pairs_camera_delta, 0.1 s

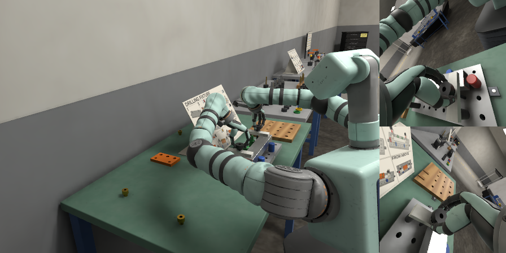R 326 1 1320, 4 94 35, 70 -28 66, 32, tips 13 17 105, 20 61 105, 5 61 105. L 204 76 1128, 4 94 34, -99 7 -9, 31, tips 14 -18 104, 21 -61 105, 6 -62 105. Base. Camera 589, -4 -94 -34

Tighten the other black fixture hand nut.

R: position x=+1 y=+0 z=+0 rotation rx=-1.3 ry=-23.0 rz=-8.4 grip=+5 thumb thumb_x=+0 thumb_y=-3 thumb_z=+0 index index_x=+0 index_y=+4 index_z=+0 middle middle_x=+0 middle_y=+4 middle_z=+0 | L: position x=+1 y=+0 z=+0 rotation rx=-1.0 ry=-22.9 rz=-8.5 grip=+5 thumb thumb_x=+0 thumb_y=+4 thumb_z=+0 index index_x=-1 index_y=-4 index_z=+0 middle middle_x=+0 middle_y=-4 middle_z=+0 | base forward=+0 left=+0 turn_left=+0.0
